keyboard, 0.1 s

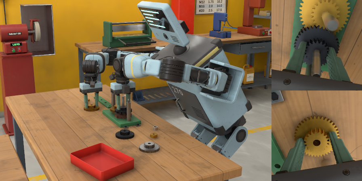R -239 618 1933, 0 100 -1, -90 0 -44, 46. L -63 570 1753, 0 100 0, 90 0 44, 38. Base. Camera 643, 0 27 96, 100 0 0

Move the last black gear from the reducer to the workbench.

R> z12 L> x37
